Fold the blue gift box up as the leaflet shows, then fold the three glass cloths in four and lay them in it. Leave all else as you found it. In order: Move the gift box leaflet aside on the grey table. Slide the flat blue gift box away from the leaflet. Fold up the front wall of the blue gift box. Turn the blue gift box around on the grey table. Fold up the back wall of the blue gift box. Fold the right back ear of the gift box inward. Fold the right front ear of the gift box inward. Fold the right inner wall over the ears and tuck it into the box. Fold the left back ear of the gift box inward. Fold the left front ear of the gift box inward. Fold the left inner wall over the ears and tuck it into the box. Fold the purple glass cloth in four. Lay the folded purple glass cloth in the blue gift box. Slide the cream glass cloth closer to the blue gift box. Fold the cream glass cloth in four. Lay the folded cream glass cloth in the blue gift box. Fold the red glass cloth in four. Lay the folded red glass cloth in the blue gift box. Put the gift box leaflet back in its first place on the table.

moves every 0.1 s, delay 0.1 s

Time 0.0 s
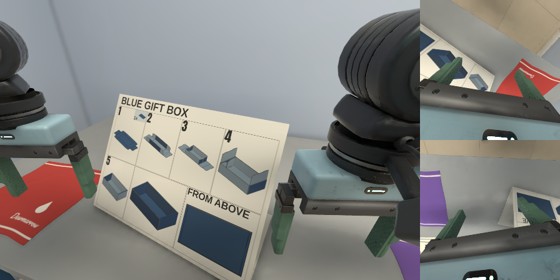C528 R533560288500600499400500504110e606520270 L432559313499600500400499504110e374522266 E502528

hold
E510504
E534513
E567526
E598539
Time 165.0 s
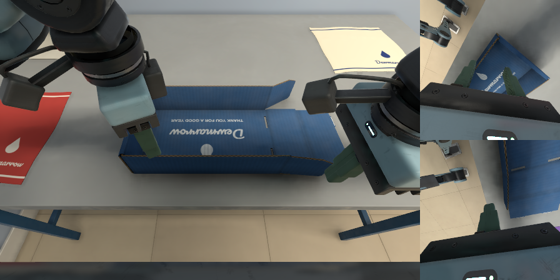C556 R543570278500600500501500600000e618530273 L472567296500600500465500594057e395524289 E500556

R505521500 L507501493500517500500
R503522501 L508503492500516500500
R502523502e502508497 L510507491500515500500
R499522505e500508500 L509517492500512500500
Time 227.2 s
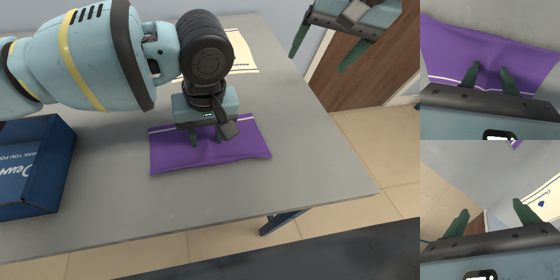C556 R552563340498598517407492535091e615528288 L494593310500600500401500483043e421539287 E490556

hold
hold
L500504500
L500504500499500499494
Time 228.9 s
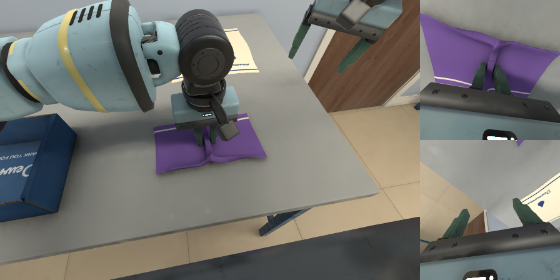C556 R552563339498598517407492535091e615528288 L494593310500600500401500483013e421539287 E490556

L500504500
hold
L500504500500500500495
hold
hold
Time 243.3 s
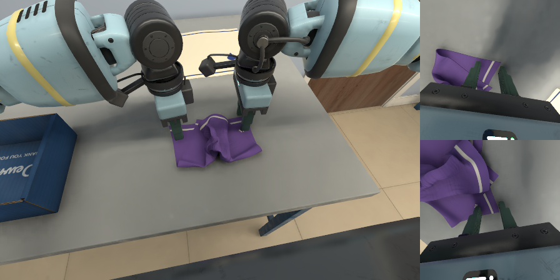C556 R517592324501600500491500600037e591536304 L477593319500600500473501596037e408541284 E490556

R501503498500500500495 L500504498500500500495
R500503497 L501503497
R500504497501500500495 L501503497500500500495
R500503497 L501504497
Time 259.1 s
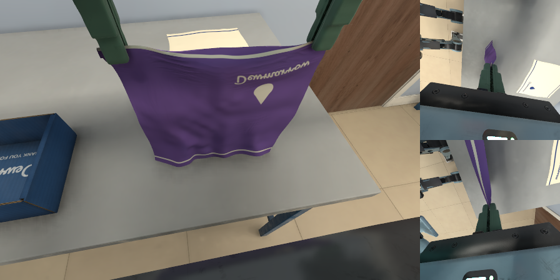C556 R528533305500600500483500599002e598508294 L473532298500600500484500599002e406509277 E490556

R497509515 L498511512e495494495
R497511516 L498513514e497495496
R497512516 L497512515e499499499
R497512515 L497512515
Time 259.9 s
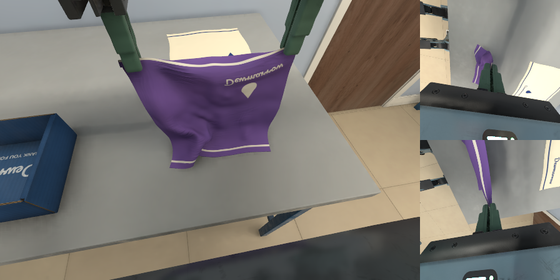C556 R526543317500600499483501599002e596513297 L471543309500600500483500599002e404510277 E490556

R498515512 L498514512
R498514512 L498514512
R498514513 L498514512
R498515513 L498514512
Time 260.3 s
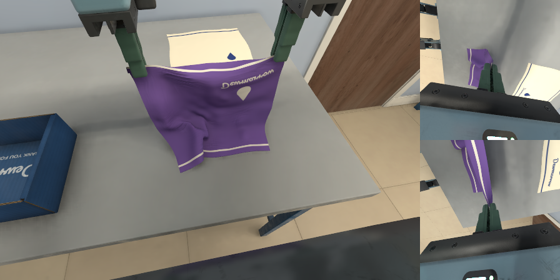C556 R525549322500600499483500599002e595517299 L470550314500600500483500599002e404514278 E490556

R497515513 L498515512
R497515512501501500500 L498514512
R498514512 L498514513
R498514512500500500500e497504502 L498514512e501506502
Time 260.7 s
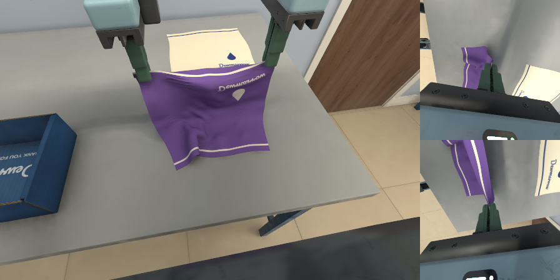C556 R524556328500600500484500599002e593520301 L469556320500600500483500599002e405518280 E490556

R498514513 L498514512e502504502
R499511510 L499511509
R499508507 L499507506
L499504503
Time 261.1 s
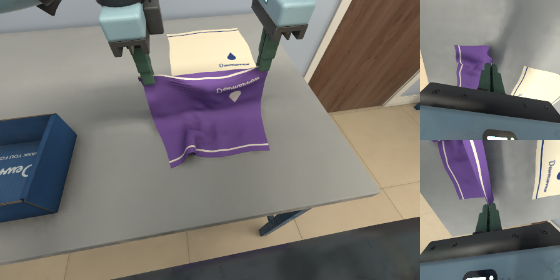C556 R523562333500600500484500599002e592522302 L468562324500600500484500599002e406520281 E490556

hold
L500500500
hold
R500500501 L500499501
R499501505 L499500505
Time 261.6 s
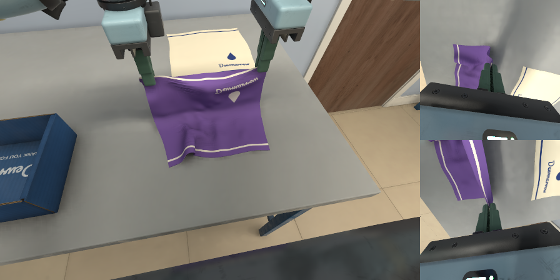C556 R523563334500600500484500599002e591523302 L468563325500600500483500599002e406521281 E490556

R498501509 L498501509
R498502514 L497502514
R498502518 L497502518
R497502520 L497502519
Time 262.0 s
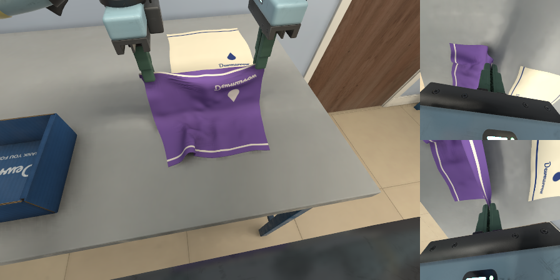C556 R522563338500600500484500599002e589523303 L467563329500600500483500599002e408521282 E490556

R497501520 L496502519
R496501519 L496502519
R496502519 L496502519
R497502519 L496502519
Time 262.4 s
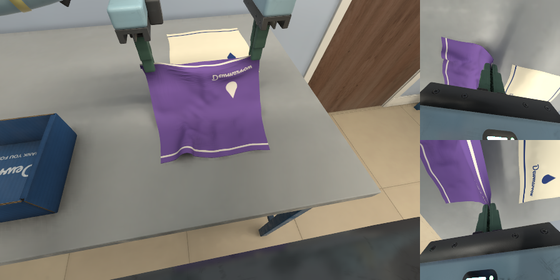C556 R521564346500600499484501599002e584524305 L466564338499600500483500599002e412522284 E490556

R498502519 L496502519
R498501515 L498502515
R498501510 L498501510
R499500505 L499500505
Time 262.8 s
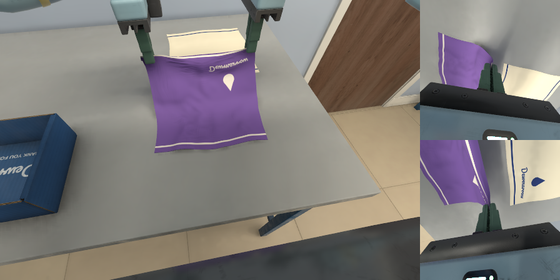C556 R520565354500600499484501599002e578524306 L464564345499600500483500599002e418523285 E490556

Le500496499
R500500500 L500500500
hold
hold
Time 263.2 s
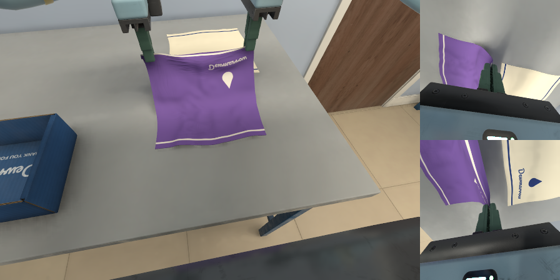C556 R520565356500600500484500599002e577524306 L464565347499600500484499599002e419522285 E490556

hold
hold
R501501495 L500502495
R501503490 L501503491
R502505486 L502505486
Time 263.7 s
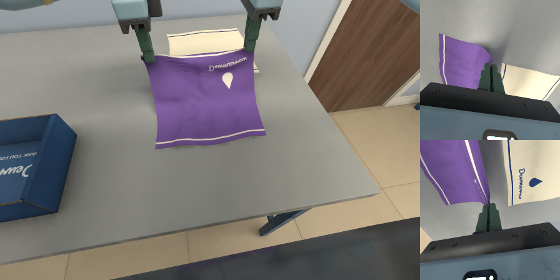C556 R520565355500600500484500599002e578524306 L464565346499600500483499599002e418523285 E490556

R502506483 L502506483
R502507482 L502507482
R502507481 L502507482
R503508481 L503508482
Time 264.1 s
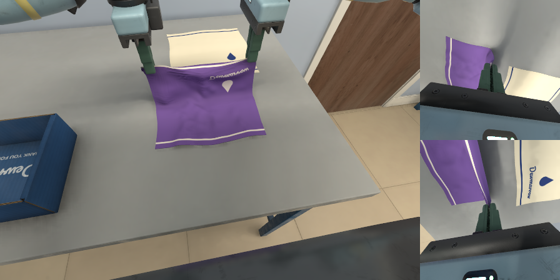C556 R520568348500600500484500599002e584526305 L465568339499600501483499599002e412524284 E490556

R503509482e513501496 L503509483
R503510483 L503510483
R503509483 L502510483e491502497
R503511483 L503510484e492502497
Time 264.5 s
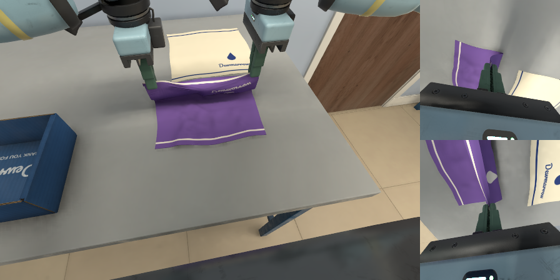C556 R522571340500600500484500599002e589527304 L466572331499600500483500599002e407526282 E490556

R503512484 L503511485e492504497
R503513485 L503513486e493507498
R503513486 L502513486e492506497
R503514485 L502513486
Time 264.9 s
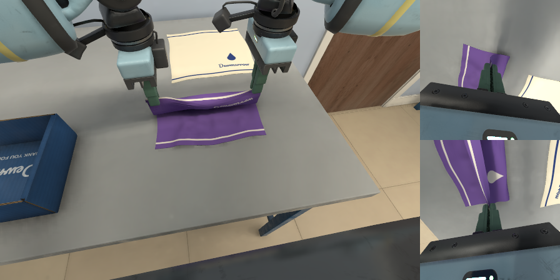C556 R523576333500600500484500599002e594529302 L467577325500600500484500599002e404528281 E490556

R502514485 L503513486
R502515487 L502515487
R502515488 L502515488
R502516488 L502516488
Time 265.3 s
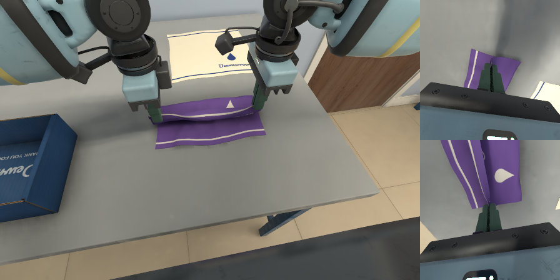C556 R524583326500600500484500599002e597532301 L468583318500600500484500599002e401531281 E490556

R502515489 L502515489
R502512491 L502512491
R501509494 L501508494
R500504497 L500504497
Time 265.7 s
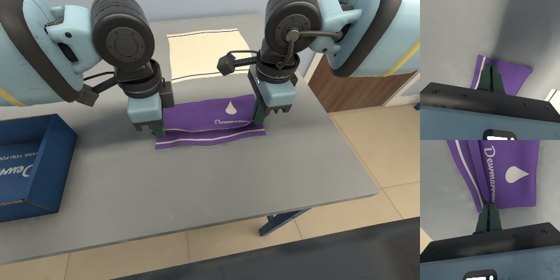C556 R525589321500600500484500599002e599536300 L469589314500600500484500599002e400535280 E490556

R500501499
hold
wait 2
R500500500500500500518 L500500500500500500517
hold
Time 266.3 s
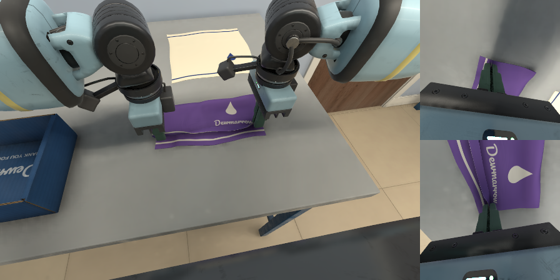C556 R525590321500600500484500599002e599536300 L469591313500600500484500599002e399535280 E490556

hold
hold
R500500500500500500520 L500499500500500500520
hold
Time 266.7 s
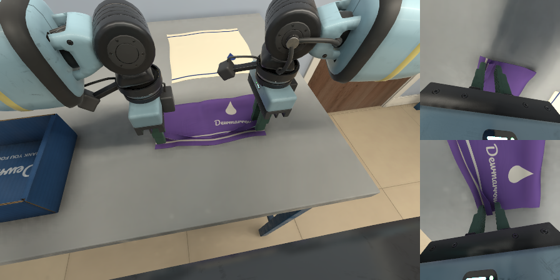C556 R525590321500600500484500599020e599536300 L469591313500600500484500599019e399535280 E490556

R500499500500500500526 L500498500500500500527
R500497500 L500498500
R500496500 L500496500
R500495500 L500495500
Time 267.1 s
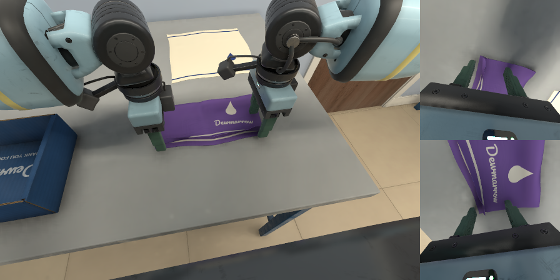C556 R525590321500600500484500599060e599536300 L469590313500600500484500599060e399535280 E490556

R500495500 L500496500
L500498500
hold
hold
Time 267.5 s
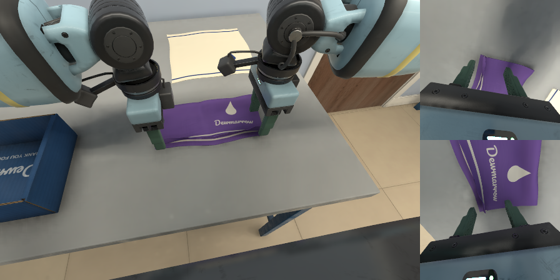C556 R525588321500600500484500599060e599535300 L469588313500600500484500599060e399534280 E490556

R501496500 L500492501
R501491500 L500484501500499500500e500487499
R502486500 L499478501500496500500e501484499
R503484500 L499476501500492500500
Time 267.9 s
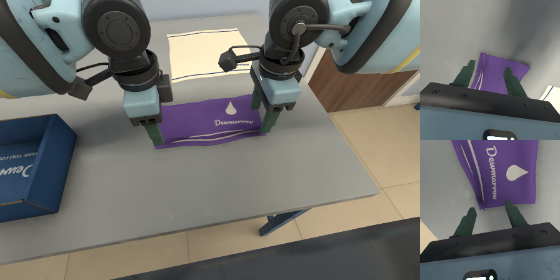C556 R525585321500600500484500599060e599534300 L469583313500600500482500598060e399532280 E490556

R504483501 L499483502500488500500
R507484501 L499493502500485500497
R510486502 L499498503500483500500
R513488502500500500497 L499498503500483500500
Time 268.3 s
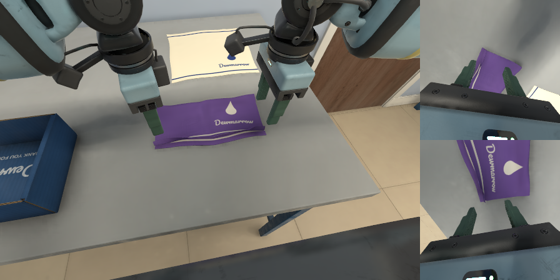C556 R528578321500600500484500599060e601531299 L469577314500600500463500593057e400528279 E490556

R515491502 L499498502499483500500
R515492502 L499499502500483500500
R516492502 L499499503500483500500
R516493502e511496492 L498499503500483500500e499496499
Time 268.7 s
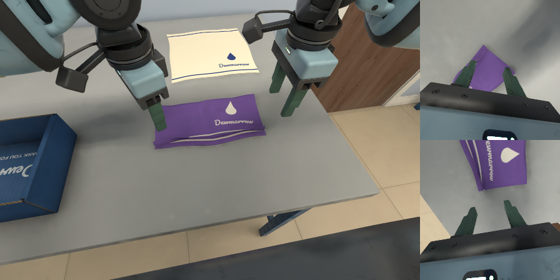C556 R534574322500600500484500599057e605530296 L468577315500600500440500580057e400527279 E490556

R516493502e511496492 L499498502500483500500
R516493503500500500497e511497492 L499498502500483500497
R517493503500500500497 L499499502499483500500
R516493502 L499499502499483500500
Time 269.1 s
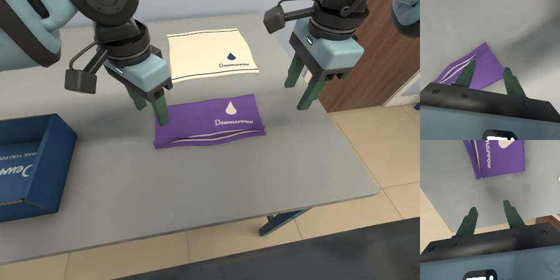C556 R541571323500600500484500599054e610528292 L467576316500600500421500562057e400526279 E490556

R516492502 L499498502500483500500
R516492502 L499498502500483500500
R516493503 L498499503500484500500
R516493503 L498499503500484500500e500494499
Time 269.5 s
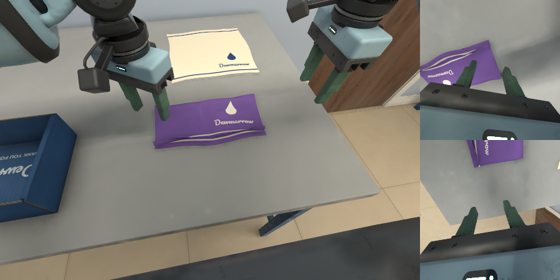C556 R548567324500600500484500599054e615528289 L467575317500600500408500539054e400525279 E490556

R517493503 L499499502500483500500
R516492502500500499497 L499498502500483500497
R516493502 L499499502500483500500
R516493503500500500500 L499499502500483500500
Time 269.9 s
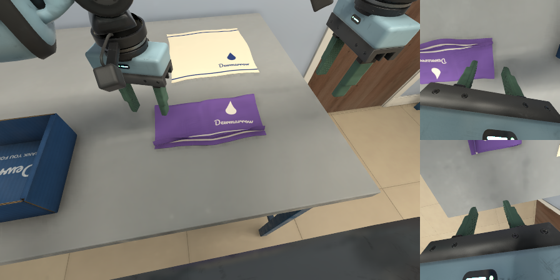C556 R556564325500600500484500599051e618528285 L466575318500600500401500514051e400524279 E490556

R517493503 L499499502499483500500
R516493502 L499498502499484500500
R512494502 L499498502500487500500
R508496501 L499499501500491500500
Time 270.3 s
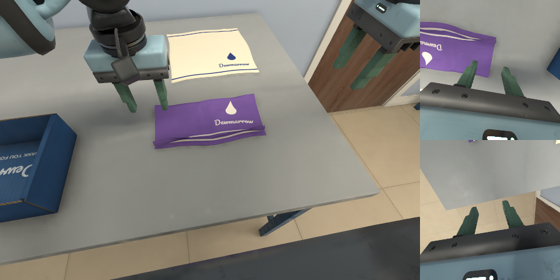C556 R563561326500600500484500599051e622528282 L466574319500600500401500489051e400523279 E490556

R504498500 L500500501
L500500501500499500500
L500500500
hold
L500501500500500500497
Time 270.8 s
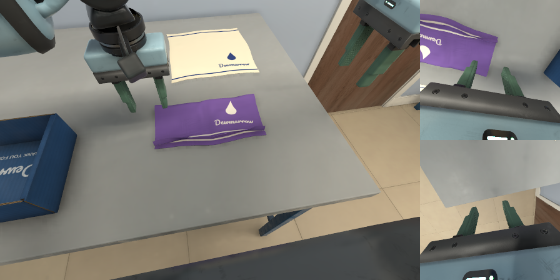C556 R564560326500600500484500599051e623528281 L466574319500600500401500483051e400523279 E490556

L500505501
L500509502500500499500
L501514503501500498500
L500518504501500498500
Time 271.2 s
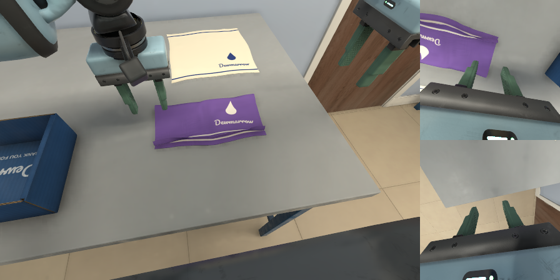C556 R564560326500600500484500599051e623528281 L466576320501600500401501483048e400524279 E490556

L500519504e498507500
L500520503500500498500
L500520503
L500519502
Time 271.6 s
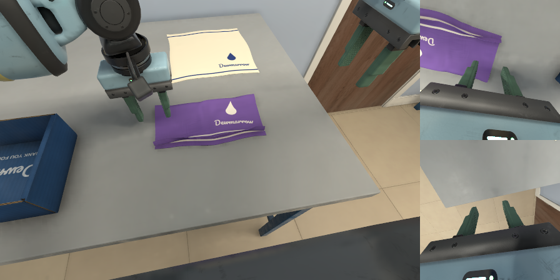C556 R564560326500600500484500599051e623528281 L466584321503600501401503483048e399528279 E490556

L500515501
L500510501
L500505500
hold
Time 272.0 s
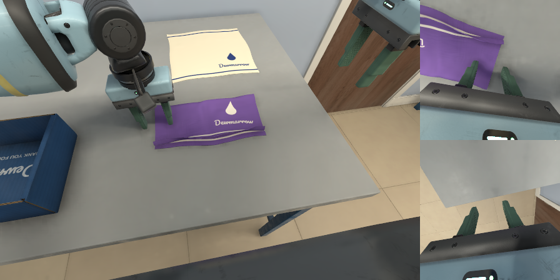C556 R564560326500600500484500599051e623528281 L466591322504600501401504483048e399532280 E490556

L500500500
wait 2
L500501500
L500503500
L500504500
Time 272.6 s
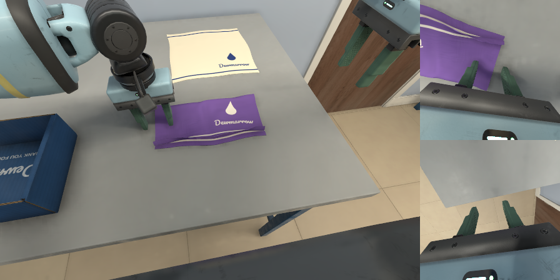C556 R564560326500600500484500599051e623528281 L466592322504600501401504484048e399533280 E490556

L501504500
L502503500
L502503501500500500492
L503503501
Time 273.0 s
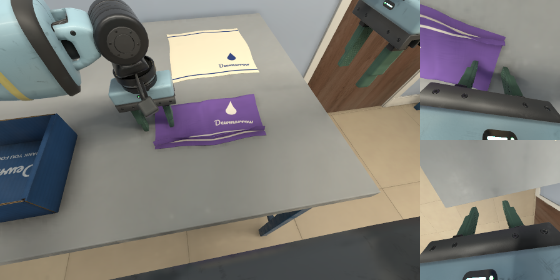C556 R564560326500600500484500599051e623528281 L466593322504600501401504483049e399533280 E490556

L505503501500500499490
L506503501
L506503501500501499493
L506503500
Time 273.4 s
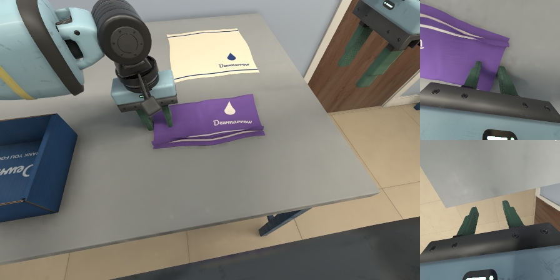C556 R564560326500600500484500599051e623528281 L467593322503600501402503483029e400533280 E490556

L504503500500500499494
L504503500
L504503500500500500493
L504504500
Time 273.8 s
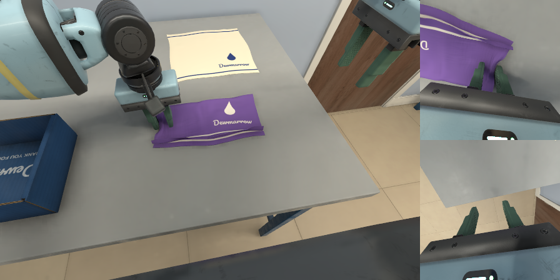C556 R564560326500600500484500599051e623528281 L469593323504600501402504483018e401534281 E490556

L503504500499500500494
L503504500
L503504500500500500497
L503504500
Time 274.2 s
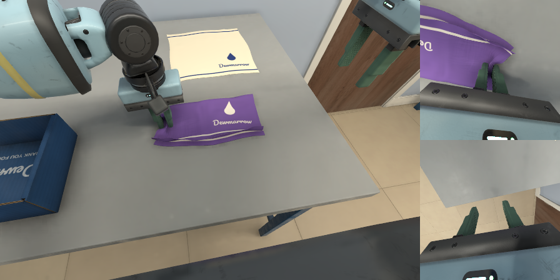C556 R564560326500600500484500599051e623528281 L470593323505600501402505483008e402534282 E490556

L503504500
hold
hold
L501504500
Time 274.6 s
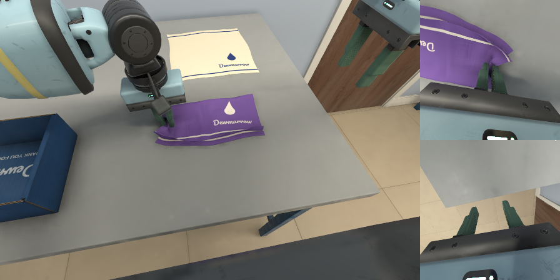C556 R564560326500600500484500599051e623528281 L471593323505600501402505483008e403534282 E490556

hold
hold
L500505500
hold
hold
L500504500
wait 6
L500505500
hold
L500504500
hold
hold
hold
hold
hold
L500505500
hold
hold
L500504500
hold
hold
hold
hold
hold
L500505499
hold
L500504500
hold
hold
hold
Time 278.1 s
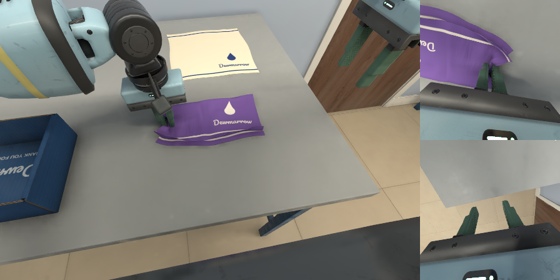C556 R564560326500600500484500599051e623528281 L471593323505600501402505483008e403534282 E490556

L500505500
hold
hold
hold
L500504499
hold
hold
hold
hold
L500505500
hold
hold
L500504500
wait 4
L500505500
hold
hold
L500500500
L500499500499500501500
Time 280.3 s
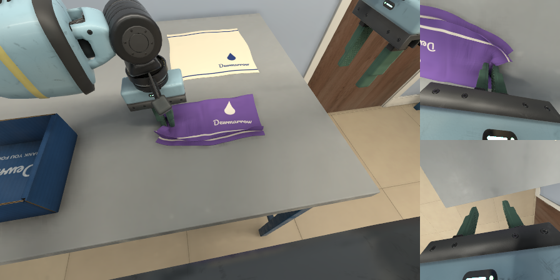C556 R564560326500600500484500599051e623528281 L471593323505600501402505483008e403534282 E490556

L501495500
L502491499499501501495
L502489500
L503489500500500501500
